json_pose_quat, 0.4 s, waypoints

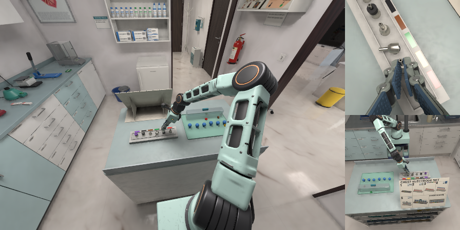R 551 98 945, 12 43 -89, 96 -26 0, 7. Base. Camera 2 121 1571, 72 -11 -68, -16 -99 0
{"arm": {"position": [0.551, 0.098, 0.945], "rotation": [0.138, -0.773, -0.591, -0.184], "gripper": 0.007}, "base": [0.000, 0.000, 0.000]}

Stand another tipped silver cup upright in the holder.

{"arm": {"position": [0.549, 0.094, 0.939], "rotation": [0.158, -0.766, -0.588, -0.206], "gripper": 0.000}}
